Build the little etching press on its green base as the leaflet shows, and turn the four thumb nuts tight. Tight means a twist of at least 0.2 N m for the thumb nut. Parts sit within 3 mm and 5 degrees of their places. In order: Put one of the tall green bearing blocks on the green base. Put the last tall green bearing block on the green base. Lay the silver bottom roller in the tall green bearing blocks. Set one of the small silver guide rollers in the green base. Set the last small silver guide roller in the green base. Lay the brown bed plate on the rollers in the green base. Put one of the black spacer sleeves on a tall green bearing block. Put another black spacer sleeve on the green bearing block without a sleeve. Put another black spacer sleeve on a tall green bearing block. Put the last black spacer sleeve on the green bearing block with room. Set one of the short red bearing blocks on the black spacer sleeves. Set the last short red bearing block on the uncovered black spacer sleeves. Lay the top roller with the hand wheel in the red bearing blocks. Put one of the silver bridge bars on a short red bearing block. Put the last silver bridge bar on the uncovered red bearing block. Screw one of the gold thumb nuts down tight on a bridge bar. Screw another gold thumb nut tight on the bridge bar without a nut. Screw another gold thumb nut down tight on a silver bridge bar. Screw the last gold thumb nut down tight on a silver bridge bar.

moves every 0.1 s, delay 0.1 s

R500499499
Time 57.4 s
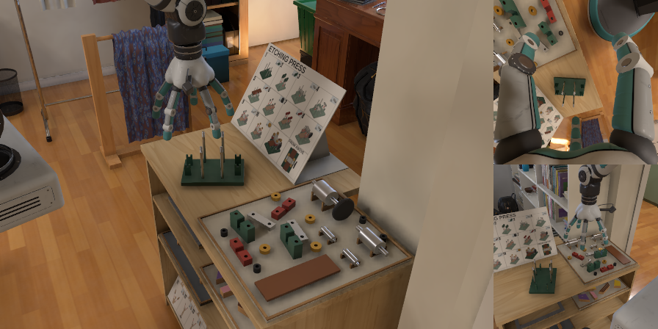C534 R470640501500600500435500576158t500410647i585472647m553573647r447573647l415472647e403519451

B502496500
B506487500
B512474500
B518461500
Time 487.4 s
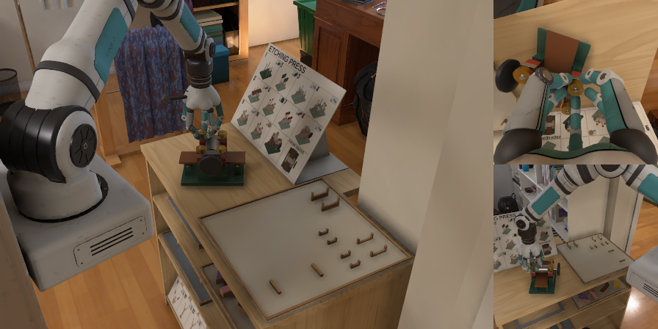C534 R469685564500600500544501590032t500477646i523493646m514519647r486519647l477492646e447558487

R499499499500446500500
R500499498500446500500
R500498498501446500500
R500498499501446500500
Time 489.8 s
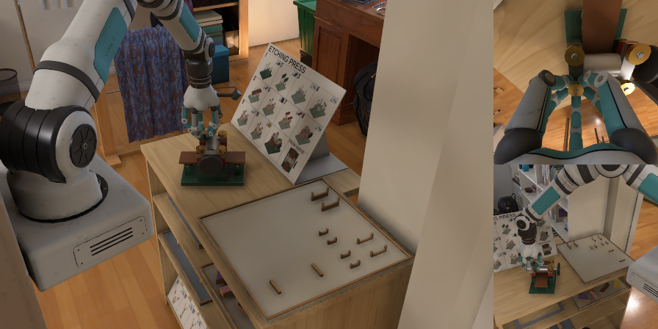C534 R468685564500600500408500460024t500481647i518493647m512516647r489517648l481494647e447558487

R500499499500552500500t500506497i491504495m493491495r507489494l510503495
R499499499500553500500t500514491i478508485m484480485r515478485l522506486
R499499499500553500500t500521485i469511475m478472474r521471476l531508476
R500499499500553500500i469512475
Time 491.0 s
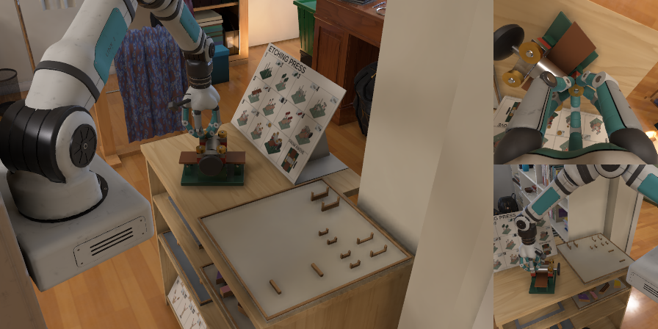C534 R468685564500600499524501597019t500483645i516492646m512514646r489514646l484496646e447558487

R500497500500552500500
R500497500501552500500i471516476m478476476l530505477
R501497500501553500500
R501497500500553500500
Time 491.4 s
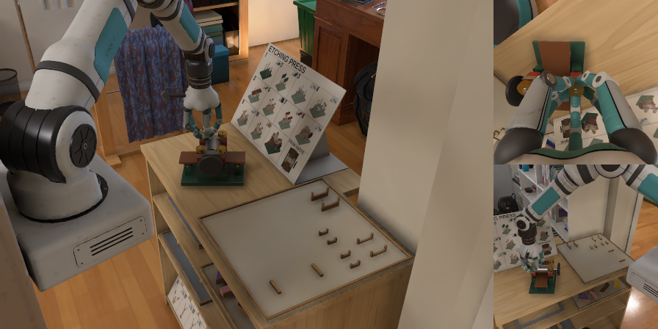C534 R468685564500600500590500544019t500483645i516493646m511514646r489514646l484495646e447558487

R501497499500553500500
R501497499500553500500
R501497499500553500500i471516476m478475476r522477478l530505478
R501497499500552500500
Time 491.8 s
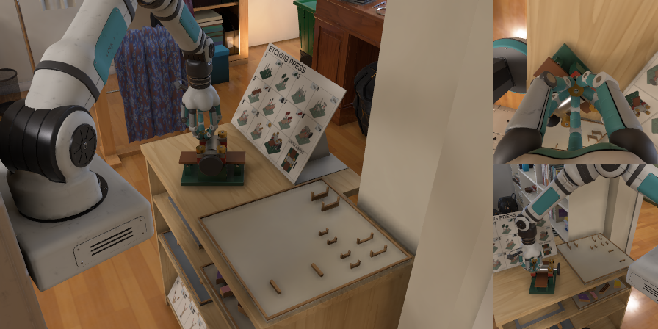C534 R468685564499600500595500468019t500483645i516493646m511514646r489514646l484495646e447558487

R501497499500551499500
R501497499500542499500
R501497499501529500500t500520487i472519476m476477477l531502478
R502497499501520500500i473521476m474479477r518475479l532499478
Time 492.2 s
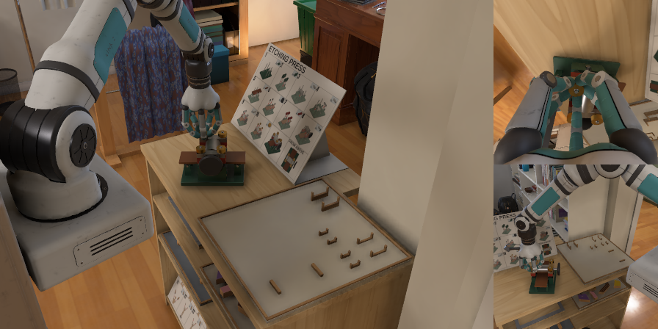C534 R468685564500600500560500420019t500484645i515490646m515512646r493516646l483498645e447558487

R502497499500518500500i473523475m472480476r516473479l532497478
R502497499500518500500
R500499498501494500500i474524475m471480476r515472479l532497478
Rt501518488i475524476r514471478l525509481
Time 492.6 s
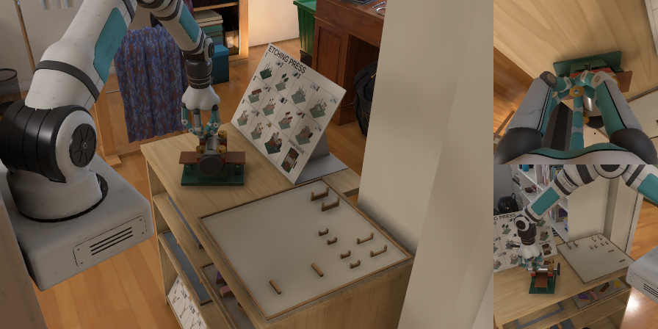C534 R468685564500600500544500410019t500484645i514491645m514512646r493518646l488489644e447558487

R500499498500494500500t501518488l524512482
hold
R500499497t501518489i474521476m474478476l523513482
R500499497500500500500t500510494i484512488m486486488r510483489l514508491
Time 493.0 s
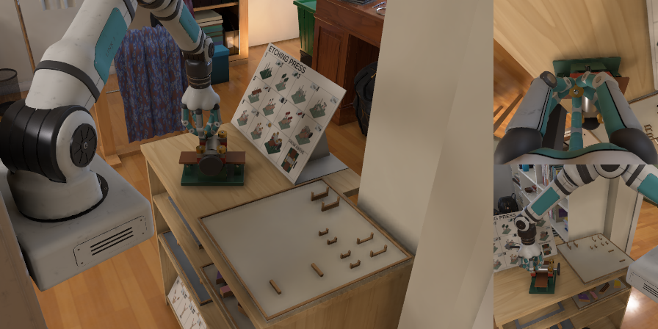C534 R468685564500600500554500416019t500485644i515493645m512513646r490517647l488489644e447558487

R500499497500499500500t500501499i498501499m498498499r501498499l502501499
R500499497500497500500t500499500i500499500m500501500r499500500l500499500
R500499496500495500500i501500500l500499500
R500499496500488500500t500500499m499501500r499500500l500500499
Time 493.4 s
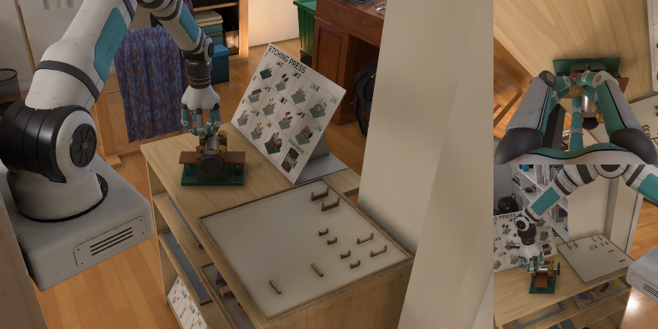C534 R468685564500600500557500418023t500482645i517491646m514514647r490518647l486488645e447558487

R500499497500475500500t500500499i501501499m500501499l499501499
R501498497500464500500t500498499i502501499m501502499r499503499l497500499
R500498497500460500500i502501499
R500498497500468500500r499502500l497501500
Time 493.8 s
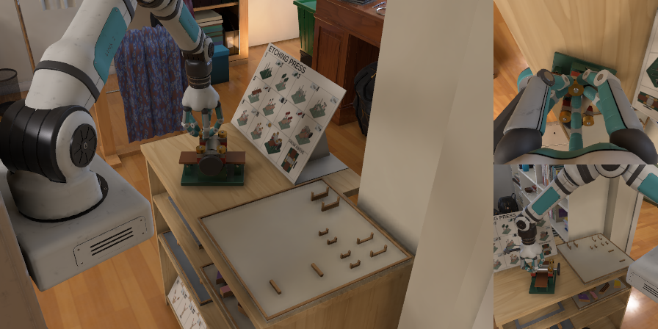C534 R468685564500600500584500446026t500480645i519491646m514516646r489519646l484487644e446558487

R500499498500483500500l499501500
hold
Rl501500500
Ri499499500
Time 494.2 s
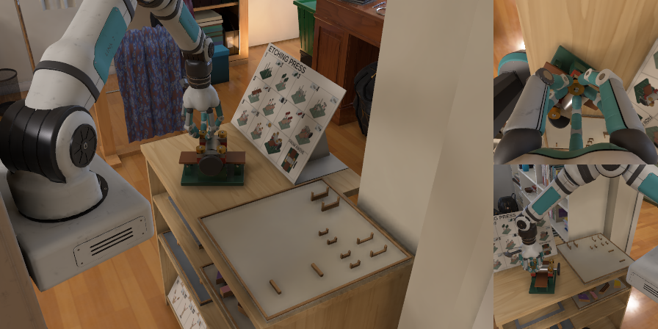C534 R468685563500600500594500466029t500479644i520492646m515517646r488520647l483488644e447557487

hold
Rt500501500i498499500
Ri499500500
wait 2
R499499499500503500500t500496502i502502501m497500501r501496500l497506503
R500499499500509500500m496499501r502494500l498506503
R500499498501526500500m496498501l500505502
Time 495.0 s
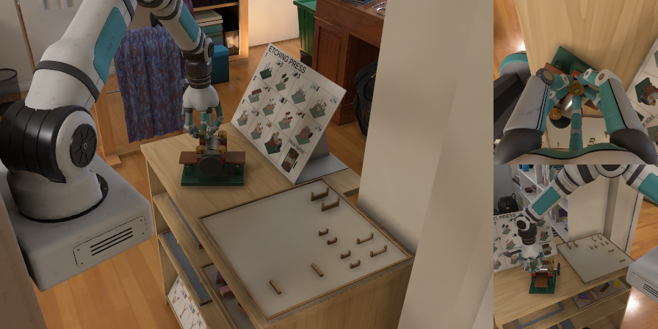C534 R468685564500600500593500463028t500478645i521492646m514517646r488519647l482491646e446558487

R500499498501543500500m496496500r503495500l504503500
R500499499500552501500m497495500r503495500l505502500
R500499499500554501500m499499499r500499499l503501499
R499499499500554500500t500507496i489504494m492490493r506490493l511503493
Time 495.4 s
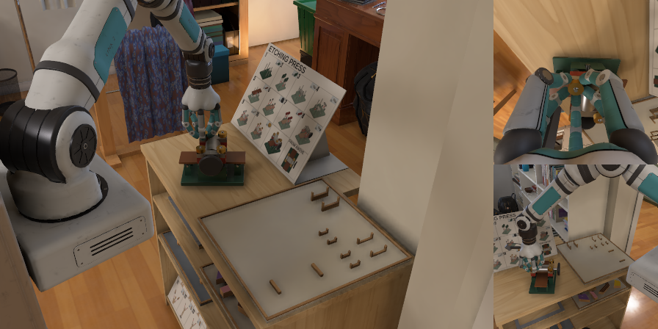C534 R468685563499600500554500416024t500476646i522493647m512515648r490514648l482496648e447558487

R499499500500553500500t500516491i477507486m485481484r513481484l524505484
R500498500500538500500t500523486i468511477m480474476r518474476l533507475
R501497500500517500500t500521488i470513478l532504477
Ri472516479m479478478r513472479l532501478
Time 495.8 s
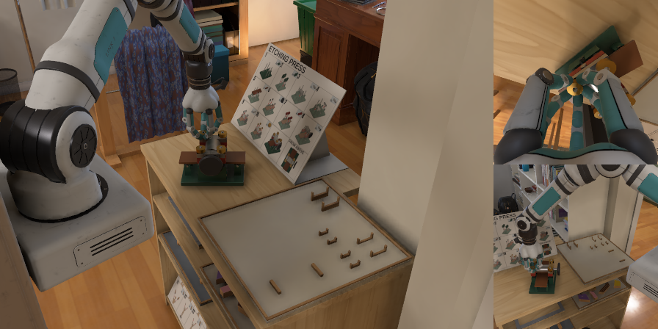C534 R468685563499600499493499400018t500479645i518490645m512510645r496514644l484501645e447558487

R500497500501500499500m478479478r510472479l532499478
Ri473517479r510471479l532498478
Ri473517478r509471478
Rt500518490i473513481m481480481r511474480l530501479
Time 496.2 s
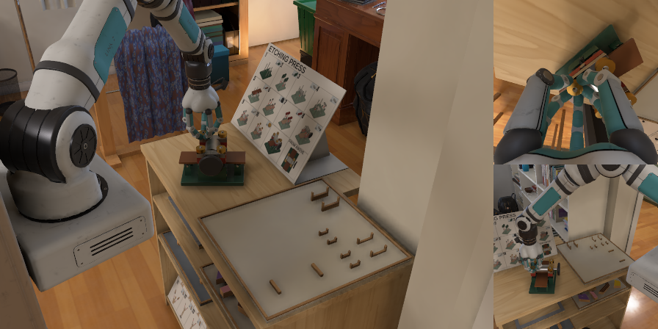C534 R468685563500600500492500400018t500479645i518494645m511510645r496514645l484500645e447558487

Rt500509496i488505494m490491493r505488493l514500493
Rt500501500i500494501m500501500r500501500l500501500
Rt500500499i501496501m500501500l499500500
Rt500500499i501496500
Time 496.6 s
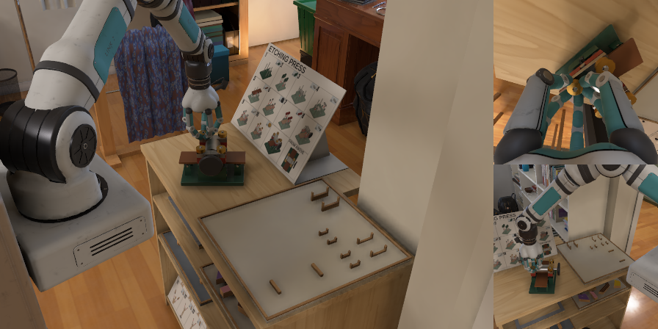C534 R468685563500600500492500400021t500478646i520496645m513512646r495515645l482501646e447557487

Rt500499499i500496500m500500499r500499499l500499499
Rt500498500i501496499m500501499r499500499l499498499
Rt500494501i505495500m503505500r495504500l494496500
Rt500489501i510496500m507513500r487511500l486491500
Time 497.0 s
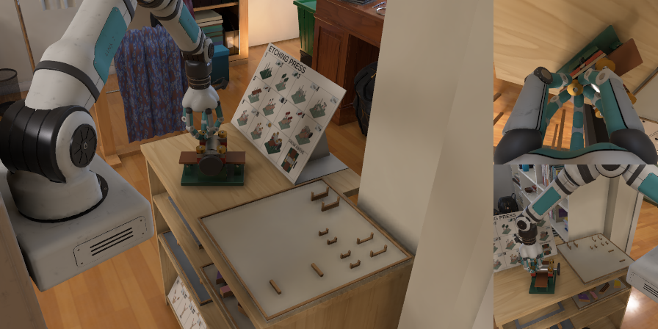C534 R468685563500600500492500400026t500476645i521490645m514514646r494518645l480500645e447558487

R500498499t500490501i510499501m507514500r485513500l487491501
Rt500494501m504510501r489508501l492493501
Rt500499501i503501501r496503501
Rm500501501r499499501
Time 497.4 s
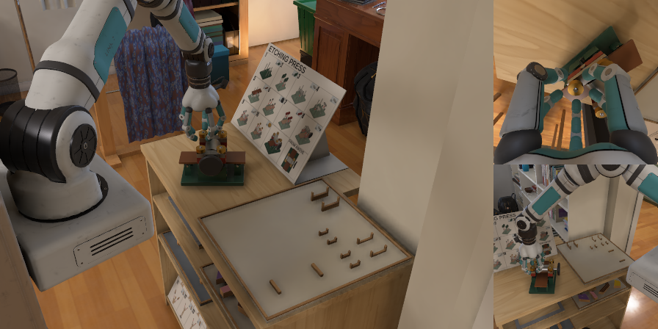C534 R468685564500600500493500400051t500467647i531489646m520527647r480528646l469491646e447557487

hold
R500498498i501501500
R500494498
R500488498
R500477499
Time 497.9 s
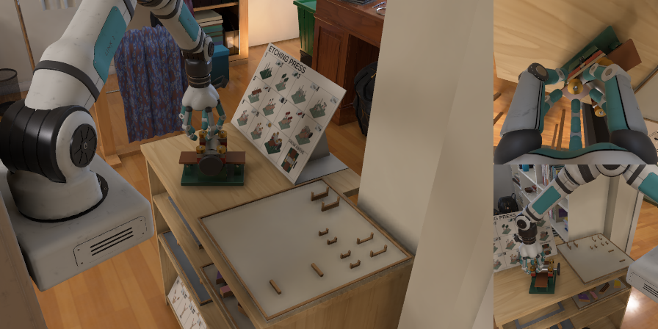C534 R468683563500600500493500400050t500467647i531490646m520527647r480527646l469490646e446556486

R499466498
R498463492
R496467484
R493474472
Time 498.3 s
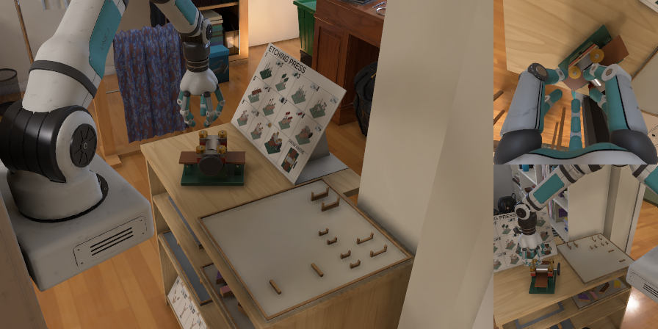C534 R467669560500600501493501400050t500467647i531490646m520527647r480527646l469490646e444547480

R489480460
R487484454
R486486453
R489489460
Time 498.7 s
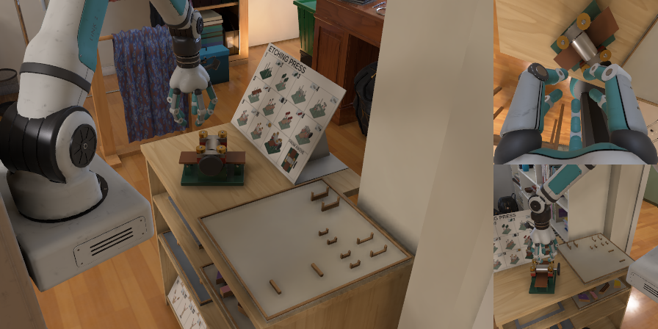C534 R462662543500600501493501400050t500467647i531490646m519527647r480527646l469490646e441533467

R492492470
R496495483
R498497493
hold
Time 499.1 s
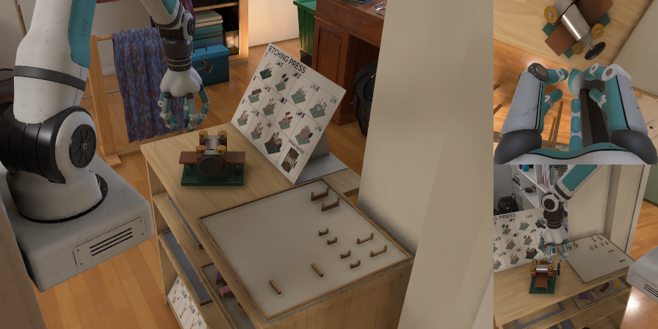C534 R460660535500600501493501400050t500467647i531490646m519527647r480527646l469490646e439529461

hold
hold
hold
hold
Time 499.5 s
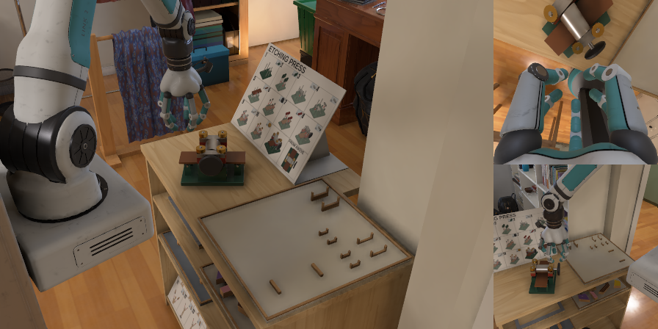C534 R460660535500600500493500400050t500467647i531490646m519527647r480527646l469490646e439529461

hold
hold
hold
hold
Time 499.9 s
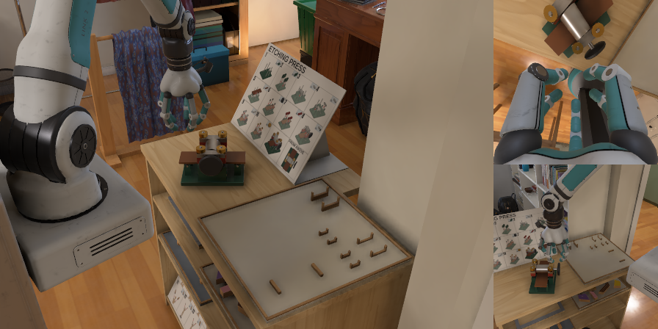C534 R460660535500600500493500400050t500467647i531490646m519527647r480527646l469490646e439529461

done
